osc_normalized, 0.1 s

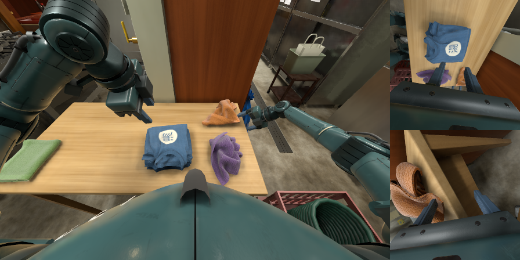R 612 -255 781, 28 65 -70, -29 -64 -71, 88. L 385 131 1062, 34 -9 -94, 94 3 34, 45. Base. Head 0 49. Camera 107 0 1299, 66 0 -75, 0 -100 0

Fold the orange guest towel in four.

[-0.003, -0.016, 0.000, 0.000, 0.000, 0.000, -0.53, 0.000, 0.000, 0.000, 0.000, 0.000, 0.000, 0.18, 0.000, 0.000, 0.000, 0.000, 0.000]
